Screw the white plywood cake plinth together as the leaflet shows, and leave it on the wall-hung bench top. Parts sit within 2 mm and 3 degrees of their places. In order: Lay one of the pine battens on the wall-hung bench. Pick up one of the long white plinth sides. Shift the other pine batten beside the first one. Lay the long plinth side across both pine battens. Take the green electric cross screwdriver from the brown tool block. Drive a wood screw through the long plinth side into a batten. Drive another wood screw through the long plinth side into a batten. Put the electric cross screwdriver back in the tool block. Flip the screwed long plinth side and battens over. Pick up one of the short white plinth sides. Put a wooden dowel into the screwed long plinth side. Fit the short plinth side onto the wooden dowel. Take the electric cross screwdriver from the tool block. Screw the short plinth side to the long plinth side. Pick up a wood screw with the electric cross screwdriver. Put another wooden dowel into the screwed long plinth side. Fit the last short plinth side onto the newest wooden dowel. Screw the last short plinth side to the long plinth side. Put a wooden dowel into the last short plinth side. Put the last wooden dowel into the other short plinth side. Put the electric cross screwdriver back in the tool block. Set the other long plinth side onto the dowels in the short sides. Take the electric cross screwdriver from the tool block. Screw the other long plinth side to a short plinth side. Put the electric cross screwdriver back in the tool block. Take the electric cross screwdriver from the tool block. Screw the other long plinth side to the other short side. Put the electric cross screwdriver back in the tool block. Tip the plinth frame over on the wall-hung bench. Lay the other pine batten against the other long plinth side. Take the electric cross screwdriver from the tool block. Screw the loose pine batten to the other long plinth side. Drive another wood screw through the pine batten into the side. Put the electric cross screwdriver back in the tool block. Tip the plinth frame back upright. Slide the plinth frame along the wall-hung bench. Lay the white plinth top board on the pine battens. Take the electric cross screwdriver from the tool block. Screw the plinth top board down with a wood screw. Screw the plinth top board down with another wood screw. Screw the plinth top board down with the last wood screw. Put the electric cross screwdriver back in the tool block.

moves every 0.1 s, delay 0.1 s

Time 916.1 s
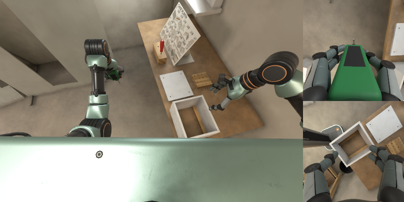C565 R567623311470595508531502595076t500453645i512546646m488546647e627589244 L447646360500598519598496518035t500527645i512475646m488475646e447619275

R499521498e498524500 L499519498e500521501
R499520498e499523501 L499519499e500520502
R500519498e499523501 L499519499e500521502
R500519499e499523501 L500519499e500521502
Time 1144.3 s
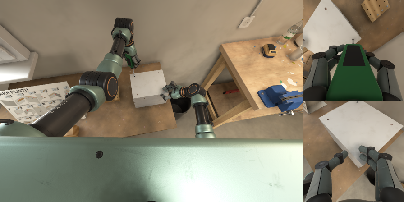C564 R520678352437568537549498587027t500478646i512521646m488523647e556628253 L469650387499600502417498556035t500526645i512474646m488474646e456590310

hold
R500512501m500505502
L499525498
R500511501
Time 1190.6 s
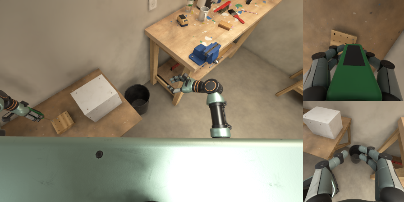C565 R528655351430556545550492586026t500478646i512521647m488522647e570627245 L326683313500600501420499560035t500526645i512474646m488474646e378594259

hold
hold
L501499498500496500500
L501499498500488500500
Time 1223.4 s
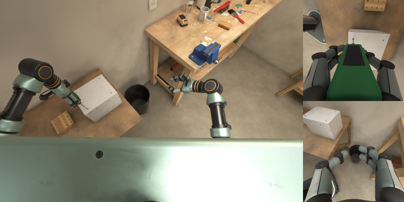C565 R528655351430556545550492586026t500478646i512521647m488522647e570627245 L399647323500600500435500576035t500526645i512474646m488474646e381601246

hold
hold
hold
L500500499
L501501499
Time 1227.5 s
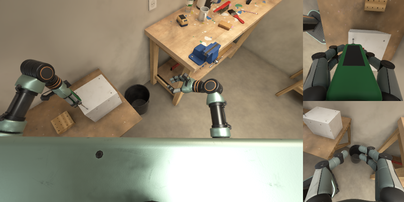C565 R528655351430556545550492586026t500478646i512521647m488522647e569627246 L399649323500600500434499575035t500526645i512474646m488474646e382602247

L499512499
L499514499
L499515499
hold
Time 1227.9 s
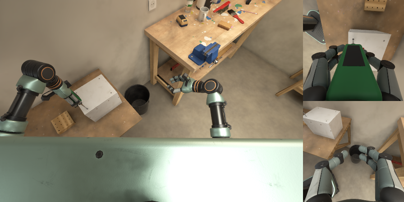C565 R528655352430555546550492586026t500478646i512521647m488522647e568627246 L398649324499600501434499575035t500526645i512474646m488474646e381603247

L498516500
L498516500
L498516499500500499500
L498516499
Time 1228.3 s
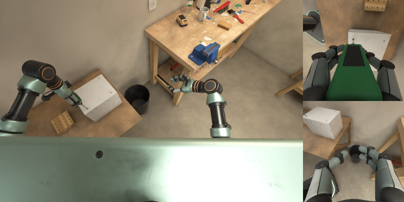C565 R528655352430555546550492586026t500478646i512521647m488522647e568627246 L398650324499600501434499575035t500526645i512473646m488474646e382603248

L498516500
L498516500
L498517500
hold
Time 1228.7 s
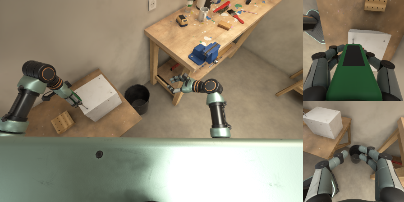C565 R528655352430555546550492586026t500478646i512521647m488522647e568627247 L398650324499600501434499575035t500526645i512473646m488474646e382603247

hold
hold
L498516499
L498517499
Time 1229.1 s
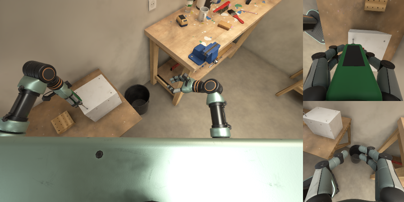C565 R528655352430555546550492586026t500478646i512521647m488522647e568627246 L398650324499600501434499575035t500526645i512473646m488474646e382604247

hold
hold
hold
L498517500
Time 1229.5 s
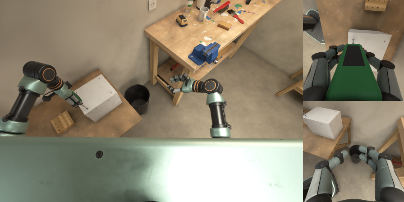C565 R528655352430555546550492586026t500478646i512521647m488522647e568627246 L398651324499600501434498575035t500526645i512473646m488474646e382604247

hold
hold
L498517500
hold
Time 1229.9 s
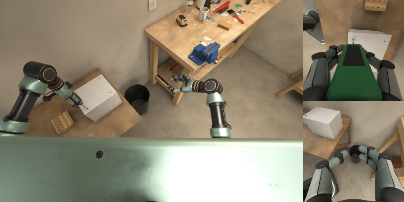C565 R528655352430555546550492586026t500478646i512521647m488522647e568627247 L398651324499600501434499575035t500526645i512473646m488474646e382604247

L498517499
hold
L498517500
L498517500
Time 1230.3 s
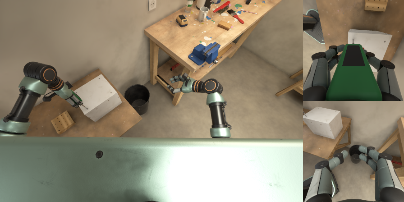C565 R528655352430555546550492586026t500478646i512521647m488522647e568627247 L398651324499600501433498575035t500526645i512473646m488474646e382604247

hold
hold
L498517499
hold
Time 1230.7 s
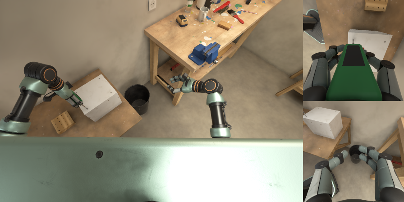C565 R528655352430555546550492586026t500478646i512521647m488522647e568627246 L398652324499600501433499575035t500526645i512473646m488474646e383604247

L499517500
L498517500
hold
L498517499
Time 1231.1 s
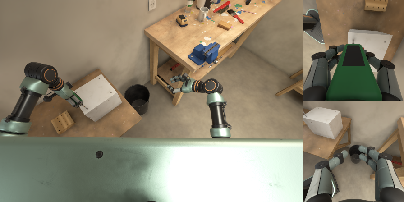C565 R528655352430555546550492586026t500478646i512521647m488522647e568627247 L398652324499600501433499574035t500526645i512473646m488474646e383605247

hold
L498517500
hold
hold
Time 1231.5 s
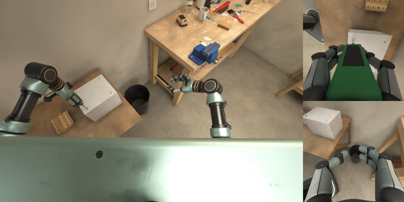C565 R528655352430555546550492586026t500478646i512521647m488522647e568627247 L398652324499600501433499574035t500526645i512473646m488474646e383605247

L499509499
L498498499
L498482500500502499500
L498467500500500500500
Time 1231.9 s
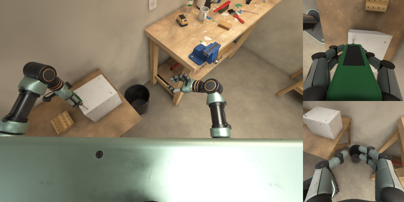C565 R528655351430556545550492586026t500478646i512521647m488522647e570627245 L399649323500600500433500574035t500526645i512474646m488474646e382602245

L496466500501493500500
L492475502501485500500
L489483505500482500500
L487487507500481500500
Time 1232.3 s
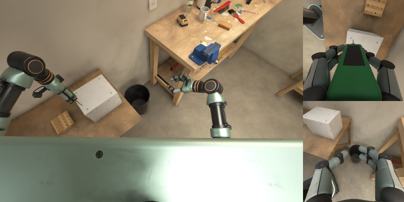C565 R528655351430556545550492586026t500478646i512521647m488522647e569627245 L395639325500600501421499561035t500526645i512474646m488474646e375594249

L487489507501481500500
L488488506501481500500
L488487505500481500500
L488486505500481499500
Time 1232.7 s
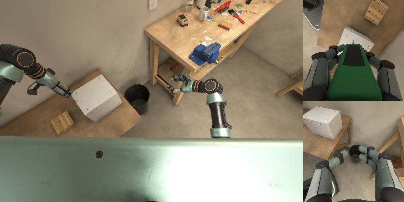C565 R528655351430556545550492586026t500478646i512521647m488522647e570627244 L390635327500600501408499540035t500526645i512474646m488474646e373590249

L489487505500482500500
L488487506501481500500
L489488506501481500500
L488487506500481500500
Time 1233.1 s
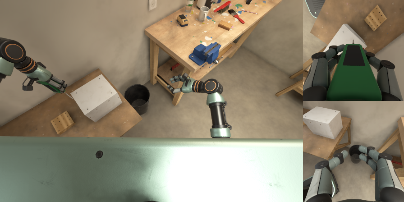C565 R528655351430556545550492586026t500478646i512521647m488522647e570627245 L385630331500600502401500513035t500526645i512474646m488474646e371587252

L488487505500481500500
L488487505500481500500
L488487505500481500500
L489487506501482500500
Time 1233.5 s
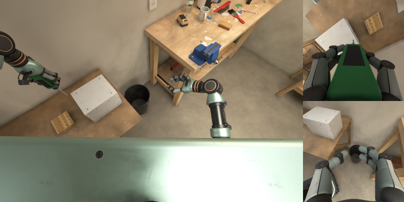C565 R528655351430556545550492586026t500478646i512521647m488522647e570627245 L379626333500600501401501485035t500526645i512474646m488474646e371585255

L490488505501483500500
L490489504500484501500
L493490503500487501500
L495492502500490500500
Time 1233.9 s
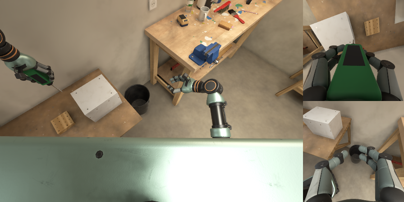C565 R528655351430556545550492586026t500478646i512521647m488522647e570627245 L374621336500600502409501459035t500526645i512474646m488474646e372584258

L496493501500493500500
L498495500501495500500
hold
hold
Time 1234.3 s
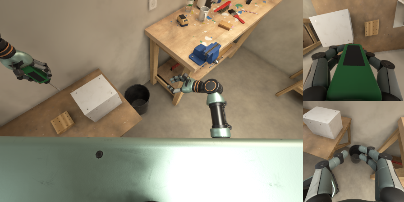C565 R528655351430556545550492586026t500478646i512521647m488522647e570627244 L373620337500600503412501452035t500526645i512474646m488474646e371583259

L501497499
hold
hold
L501498498
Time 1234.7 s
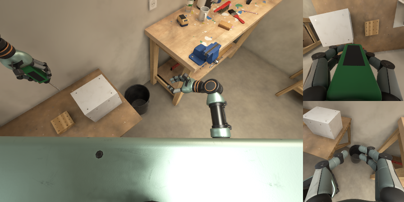C565 R528655351430556545550492586026t500478646i512521647m488522647e570627245 L372620337500600503412501452035t500526645i512474646m488474646e371583259

B500500506
B500501516
B500502528
B499502540
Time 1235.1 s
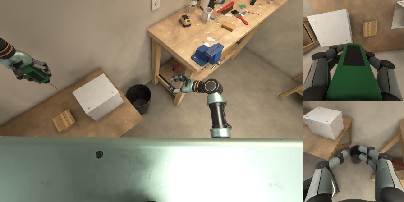C565 R528655351430556545550492586026t500478646i512521647m488522647e570627244 L372620337500600503412501452035t500526645i512474646m488474646e371583260

B499502551
B499503560
B500504565
B499504572
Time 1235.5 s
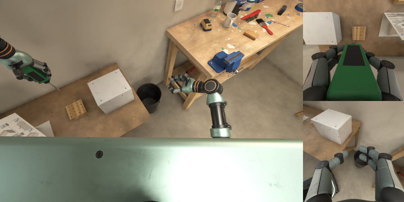C565 R528655351430556545550492586026t500478646i512521647m488522647e570627243 L372620337500600503412501452035t500526645i512474646m488474646e372583262

B499504576
B499504578
B499504581
B499504579
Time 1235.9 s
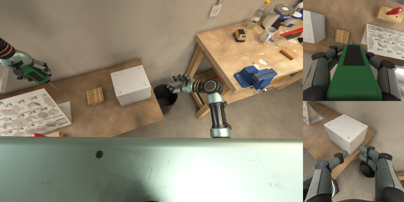C565 R528655351430556545550492586026t500478646i512521647m488522647e570627244 L372620337500600503412501452035t500526645i512474646m488474646e371583259

B499504575
B499503568
B499503562
B499503554
